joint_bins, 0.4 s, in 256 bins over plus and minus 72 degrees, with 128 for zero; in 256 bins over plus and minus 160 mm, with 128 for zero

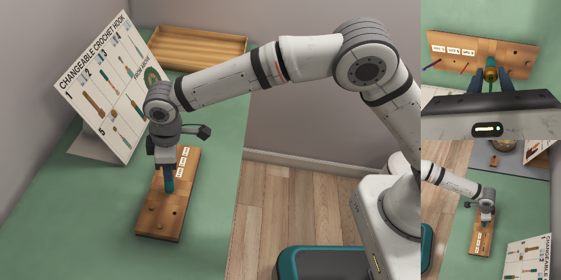R joints 7 41 79 0 61 -9, 684 -72 917, -1 0 -100, -4 100 0, 31. Torso joints 443. Camera 620 448 1590, -5 -68 -73, -100 1 5

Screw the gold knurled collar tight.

128 128 127 128 129 43 71 128
